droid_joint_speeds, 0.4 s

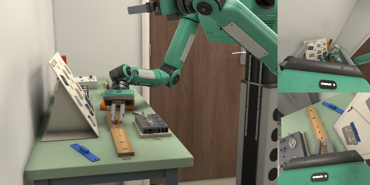R joints 19 8 -29 89 -139 60 -34, 621 11 43, 38 63 -67, 85 -52 0, 18. L joints 30 37 -5 106 -72 64 -34, 611 223 432, 34 -94 -7, -92 -35 18, 110. Torso joints 801. Base. Camera 1067 1077 388, -44 -87 -21, -89 45 -1

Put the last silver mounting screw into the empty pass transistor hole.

[-0.01, 0.00, 0.00, -0.02, 0.01, -0.03, -0.02, 0.83, 0.00, 0.00, 0.00, 0.00, 0.00, 0.00, 0.00, 0.00, 0.000, 0.000, 0.000, 0.000]
